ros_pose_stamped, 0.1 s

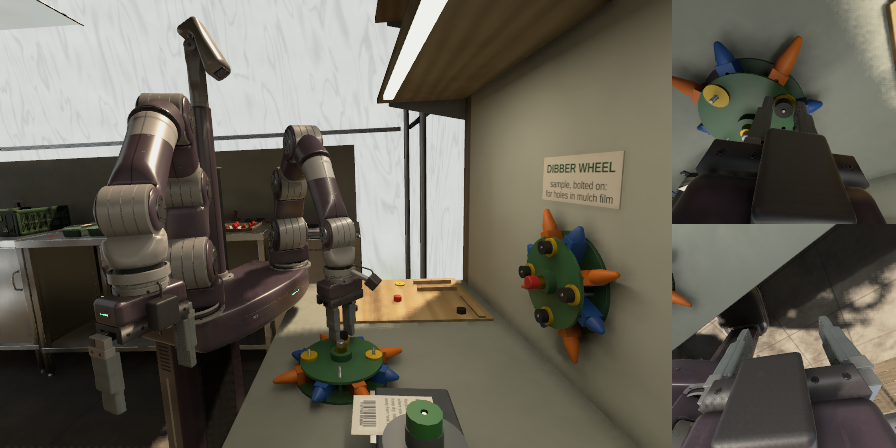R 230 -402 147, 1 0 -100, 0 -100 0, 94. L 337 -37 58, 0 0 -100, 41 91 0, 32. Base. Camera 634 -662 403, -43 89 -15, 90 43 -4
right_pose: {position: {x: 0.2295, y: -0.4021, z: 0.1468}, orientation: {x: 1.000, y: 0.001, z: 0.003, w: 0.002}}
right_gripper: {position: 0.0940}
left_pose: {position: {x: 0.3370, y: -0.0366, z: 0.0579}, orientation: {x: -0.211, y: -0.977, z: 0.000, w: 0.001}}
left_gripper: {position: 0.0324}
base: {forward: 0.0000, left: 0.0000, turn_left: 0.000}

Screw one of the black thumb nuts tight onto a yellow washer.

right_pose: {position: {x: 0.2295, y: -0.4020, z: 0.1469}, orientation: {x: 1.000, y: 0.001, z: 0.003, w: 0.002}}
left_pose: {position: {x: 0.3371, y: -0.0366, z: 0.0572}, orientation: {x: 0.005, y: -1.000, z: -0.001, w: 0.001}}
base: {forward: 0.0000, left: -0.0001, turn_left: 0.000}
